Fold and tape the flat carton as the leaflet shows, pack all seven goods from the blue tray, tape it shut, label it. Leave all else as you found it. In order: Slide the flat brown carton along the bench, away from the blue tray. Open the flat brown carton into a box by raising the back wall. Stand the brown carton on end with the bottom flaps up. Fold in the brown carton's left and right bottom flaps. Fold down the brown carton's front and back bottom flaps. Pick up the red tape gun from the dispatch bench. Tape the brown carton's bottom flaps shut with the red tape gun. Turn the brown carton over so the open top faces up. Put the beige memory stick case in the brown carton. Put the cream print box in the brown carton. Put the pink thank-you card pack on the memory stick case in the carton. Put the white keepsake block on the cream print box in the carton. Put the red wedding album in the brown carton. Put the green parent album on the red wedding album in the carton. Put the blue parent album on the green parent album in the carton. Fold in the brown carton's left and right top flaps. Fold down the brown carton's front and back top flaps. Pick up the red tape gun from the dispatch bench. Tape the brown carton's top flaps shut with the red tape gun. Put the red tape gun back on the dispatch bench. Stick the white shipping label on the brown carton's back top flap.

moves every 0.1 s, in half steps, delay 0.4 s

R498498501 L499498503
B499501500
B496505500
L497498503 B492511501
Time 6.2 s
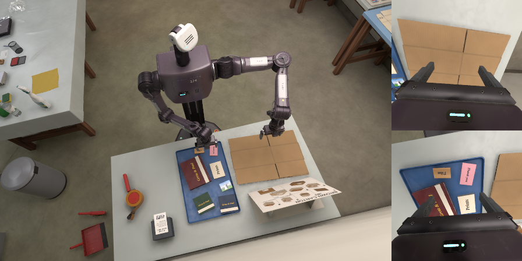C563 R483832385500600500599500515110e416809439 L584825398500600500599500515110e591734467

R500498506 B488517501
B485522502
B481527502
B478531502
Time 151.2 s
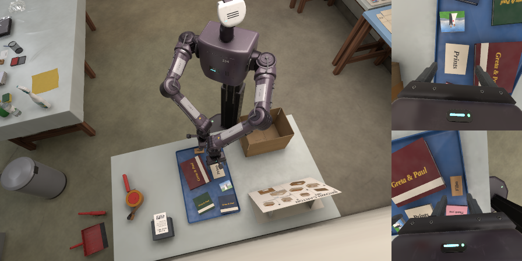C563 R471846395484599499491500600048e440729434 L497846358504599484403500475094e552731380

hold
R499532504e504538505 L501532504
R498566505500500500497e506572513 L503566503
R493580504e509584520 L503578503
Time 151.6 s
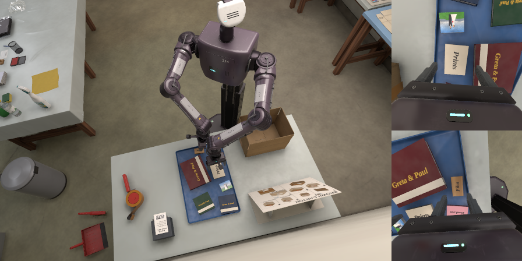C563 R471846394484599499491500600048e441729434 L497846357504599484403500475094e551731380

R494572502e513574519 L501570502e481562525
R496544506e511544513 L500542506e493546517
L502512506
hold
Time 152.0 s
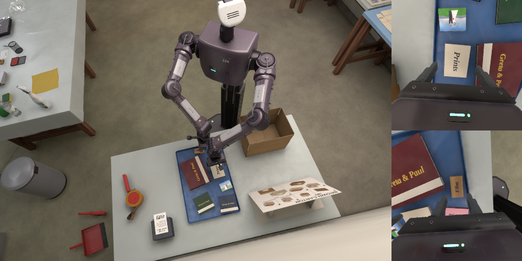C563 R471854395484599499491499600048e441737435 L498854358504599485403500475094e549736381

hold
hold
hold
R501500502
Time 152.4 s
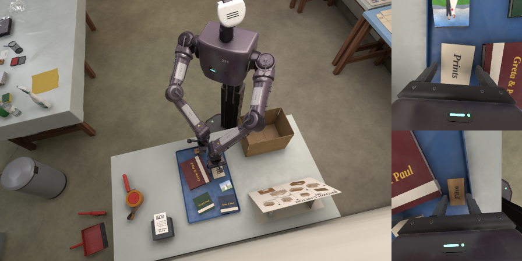C563 R470864395484599499491500600045e443747438 L498864358504599485403500475094e548744384

R501502502 L499500503
R501504502 L499504503
R499506503 L499508503
R499508504e503518508 L501508502
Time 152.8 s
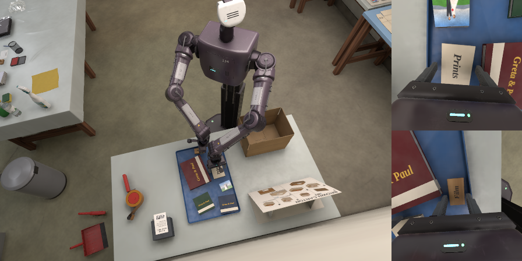C563 R470864395484599499491500600045e443747438 L498864358504599484403500475094e548744384

R501508504e501522510 L501508504
R499508503 L501506502
R499508503 L501506502
R501506502 L501504502
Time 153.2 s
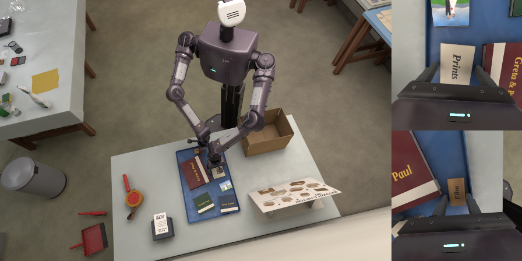C563 R470865394484599499491500600045e444748438 L497865357504599484403500475094e547745385

L501502504
hold
hold
hold
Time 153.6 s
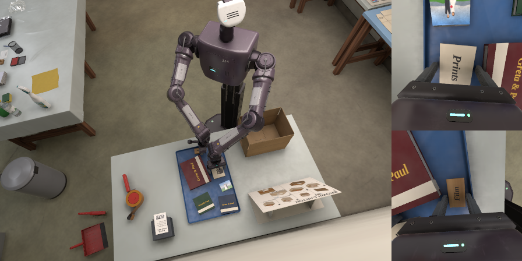C563 R470867395484599499491500600045e444751439 L498867357504599484403500475094e546746385

R499498503500500500497 L499498503500500500497
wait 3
R499498504500500500497
L501498504500500500497
R499498503498500501497
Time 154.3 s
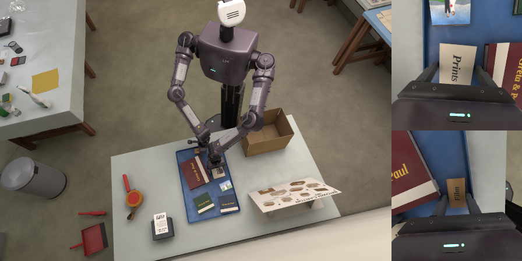C563 R470868394484599499491500600045e444751439 L497868357504599485403500475094e546747386

L501496502500500500497
hold
L501498502500500500497
hold
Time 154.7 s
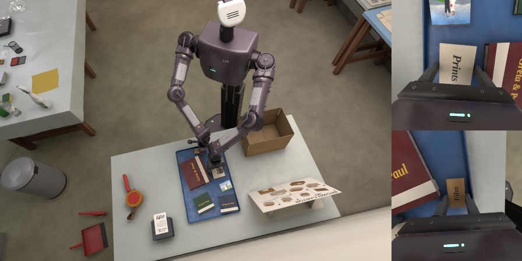C563 R470868395484599499491499600040e444751439 L498868358504599485403500475088e546747386

L499498503500500500497
hold
L501498504500500500497
L501498504
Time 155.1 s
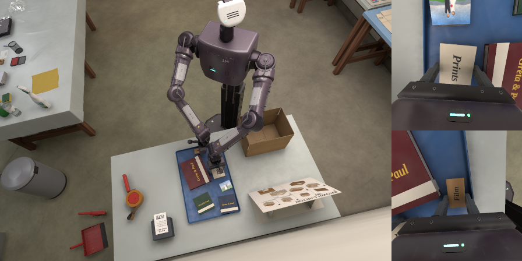C563 R470868394484599498491500600040e444751439 L498867357504599485403500475082e546747386

L501498502500500500497
hold
hold
hold
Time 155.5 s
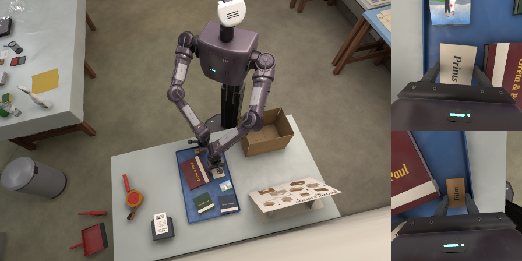C563 R470868394484599498491500600040e444751439 L497867357504599485403500475079e546747386

hold
R501478502 L501476504
R501454502 L501452504
R499428503500498500500 L501428502
R501412504502494499500 L504412507500504500500
R506408498500480500500 L511406513500512500500
R511412494500466500500 L520412521500518500500
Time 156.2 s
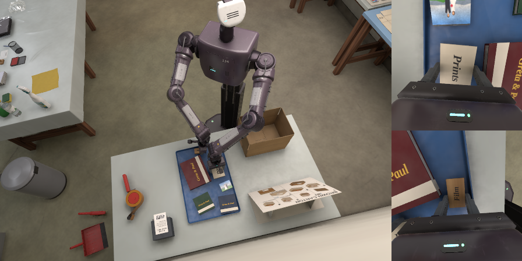C563 R470866394484599498491500600040e443750439 L498866358504599485403500475079e547746385

R513416494500456500500e487436492 L525416525500522500500e544440485
R514420493500450500500 L528420526500524500500e544442491
R514422491500450500500 L528420526499526498500e542444494
R516422490500450500500 L526422527499526498500
